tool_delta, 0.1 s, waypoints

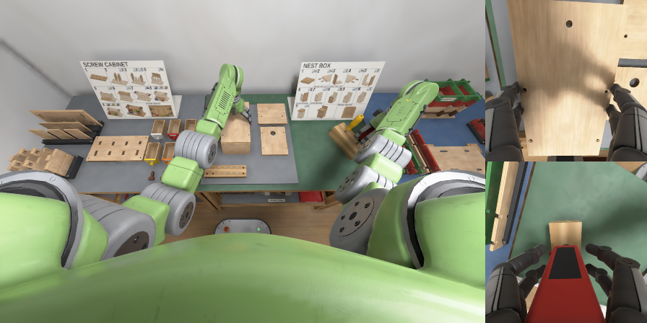R 588 653 433, 0 100 -1, -90 0 -45, 60, tips 19 -38 147, 18 38 146, -18 38 146, -18 -38 146. L -36 652 528, 3 100 4, 100 -3 2, 126, tips 19 75 146, 18 -74 146, -18 -75 145, -18 75 146. Base. Head 0 65. Camera 790, 0 91 42, 100 0 0

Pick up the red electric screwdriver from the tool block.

R501499500500500500490t500505500i500495500m500495500r500505500 L500500501500500500494t500501500i500500501m500500501r500500501 B500500500 E502499
